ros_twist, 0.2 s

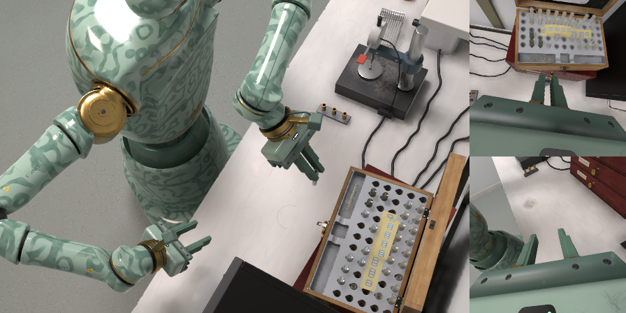R 392 -323 121, 27 77 -57, 94 -33 0, 40. L 583 -135 285, 61 -6 -79, -10 -100 0, 11. Camera 771 -576 1301, -30 34 -89, 86 50 -10

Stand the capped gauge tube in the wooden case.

right_twist: {linear: {x: 0.000, y: 0.000, z: 0.000}, angular: {x: 0.00, y: 0.00, z: 0.00}}
right_gripper: {position: 0.040}
left_twist: {linear: {x: 0.171, y: 0.124, z: 0.024}, angular: {x: -0.01, y: -0.02, z: 0.35}}
left_gripper: {position: 0.000}
